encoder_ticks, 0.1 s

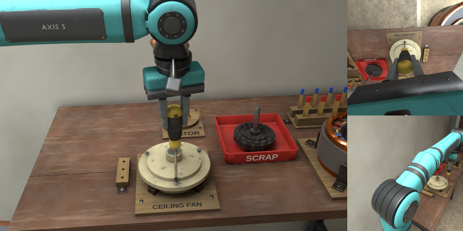R joints -17 2 87 4 91 -104, 650 193 237, -3 6 -100, -86 -51 -1, 31. Camera 841 -394 639, -26 80 -53, 95 30 -3
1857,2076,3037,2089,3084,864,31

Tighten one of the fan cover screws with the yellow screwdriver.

1854,2083,3033,2082,3097,688,22
